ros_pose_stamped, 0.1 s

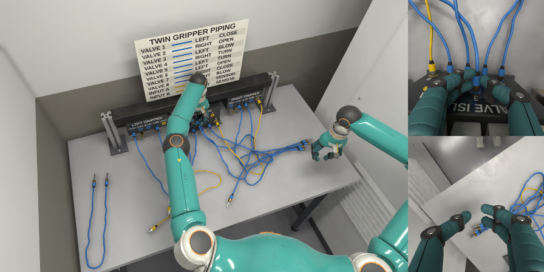R 499 -182 203, -1 0 -100, 1 100 0, 15, tips 0 -16 146, 12 16 146, -12 16 147. L 667 319 99, -5 -1 -100, -49 87 1, 7, tips 0 14 145, 12 -9 146, -12 -12 146. Base. Camera -127 199 1128, 57 7 -82, 14 -99 2
right_pose: {position: {x: 0.4991, y: -0.1818, z: 0.2030}, orientation: {x: -0.005, y: -1.000, z: 0.000, w: 0.006}}
right_gripper: {position: 0.0151}
right_thumb: {thumb_x: 0.0000, thumb_y: -0.0162, thumb_z: 0.1457}
right_index: {index_x: 0.0115, index_y: 0.0160, index_z: 0.1462}
right_middle: {middle_x: -0.0115, middle_y: 0.0159, middle_z: 0.1466}
left_pose: {position: {x: 0.6670, y: 0.3191, z: 0.0993}, orientation: {x: 0.255, y: -0.967, z: 0.000, w: 0.027}}
left_gripper: {position: 0.0070}
left_thumb: {thumb_x: 0.0000, thumb_y: 0.0138, thumb_z: 0.1446}
left_index: {index_x: 0.0115, index_y: -0.0086, index_z: 0.1463}
left_middle: {middle_x: -0.0115, middle_y: -0.0120, middle_z: 0.1459}
base: {forward: 0.0000, left: 0.0000, turn_left: 0.000}

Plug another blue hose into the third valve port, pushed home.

right_pose: {position: {x: 0.4991, y: -0.1821, z: 0.2030}, orientation: {x: -0.005, y: -1.000, z: 0.000, w: 0.006}}
right_gripper: {position: 0.0153}
right_thumb: {thumb_x: 0.0000, thumb_y: -0.0167, thumb_z: 0.1456}
right_index: {index_x: 0.0115, index_y: 0.0168, index_z: 0.1470}
right_middle: {middle_x: -0.0115, middle_y: 0.0165, middle_z: 0.1471}
left_pose: {position: {x: 0.6665, y: 0.3183, z: 0.0992}, orientation: {x: 0.258, y: -0.966, z: 0.003, w: 0.033}}
left_gripper: {position: 0.0199}
left_thumb: {thumb_x: 0.0000, thumb_y: 0.0194, thumb_z: 0.1457}
left_index: {index_x: 0.0115, index_y: -0.0187, index_z: 0.1468}
left_middle: {middle_x: -0.0115, middle_y: -0.0186, middle_z: 0.1469}
base: {forward: -0.0002, left: -0.0001, turn_left: 0.000}
